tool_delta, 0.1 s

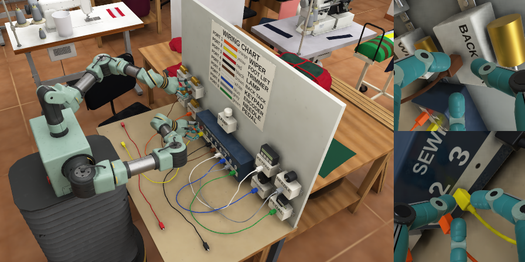R 23 1188 1289, 74 56 36, -47 82 -33, 22, tips 0 -13 147, 19 11 146, -19 10 146. L -34 1041 1458, 70 57 43, 43 -82 39, 33, tips 0 22 149, 25 -4 144, -21 -15 140. Base. Camera 1287, 2 68 74, 100 -2 0

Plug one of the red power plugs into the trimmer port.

R519471472505509516499t500500501i499500501m500500500 L504514477491508482498t500501501i497496502m501502504
